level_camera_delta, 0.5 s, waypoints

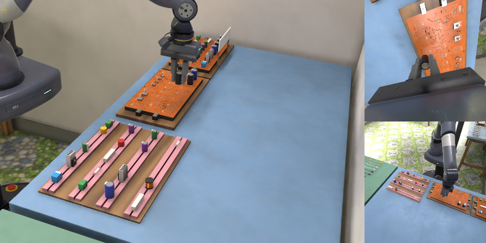R 27 597 1236, -1 100 -1, -94 -1 34, 21. Base. Camera 696, 3 52 85, 100 -6 0

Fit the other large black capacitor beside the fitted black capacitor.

R528528586500500500479 B500500500
